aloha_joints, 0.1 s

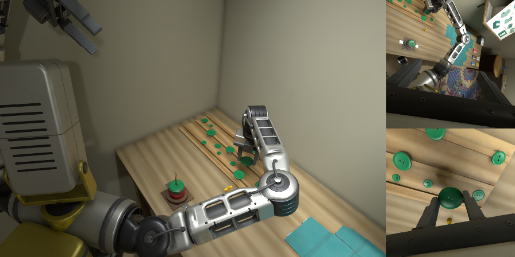R joints 123 60 -120 84 -75 90 27, 471 -394 81, 0 0 -100, -13 -99 0, 47. L joints 157 7 -77 39 -25 102 -134, 226 -44 581, 1 -71 -70, -54 -60 59, 110. Torso joints 230. Base. Camera -181 -378 754, 73 22 -64, 29 -96 0
[2.744, 0.118, -1.340, 0.686, -0.443, 1.786, -2.340, 1.00, 2.140, 1.051, -2.101, 1.464, -1.301, 1.576, 0.472, 0.42, 0.230, 0.000, 0.000, 0.000]

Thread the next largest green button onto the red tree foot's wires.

[2.744, 0.119, -1.341, 0.690, -0.443, 1.783, -2.339, 1.00, 2.237, 1.074, -2.104, 1.636, -1.264, 1.625, 0.602, 0.38, 0.230, 0.000, 0.000, 0.000]
